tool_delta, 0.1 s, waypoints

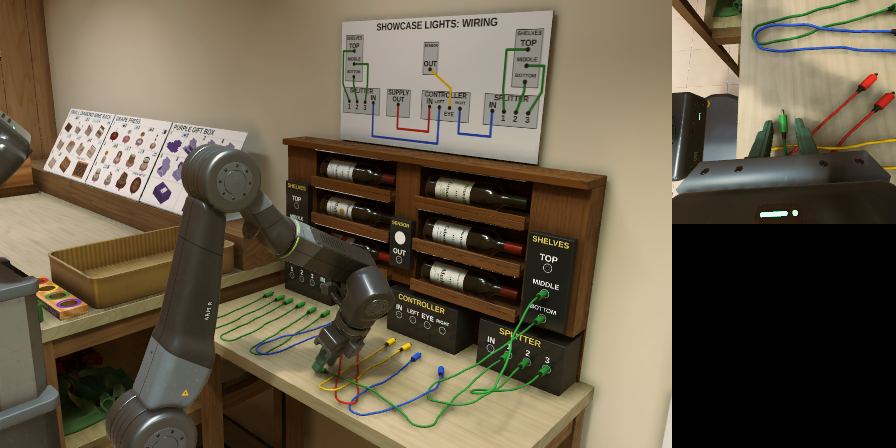R -16 609 1130, -40 85 35, 66 0 75, 30. Base. Camera 1414, 0 26 97, 100 -1 0

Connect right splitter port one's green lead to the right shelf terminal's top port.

R496499506500500500500 B500500500
